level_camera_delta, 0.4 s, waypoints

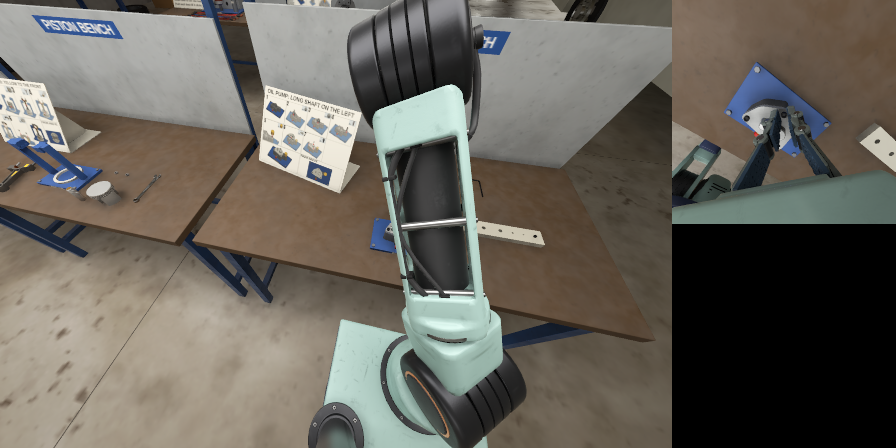R 225 587 444, 0 100 -1, 76 0 66, 14. Base. Camera 671, 0 82 58, 100 0 0

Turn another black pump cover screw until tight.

R500487501500446500500 B500500500
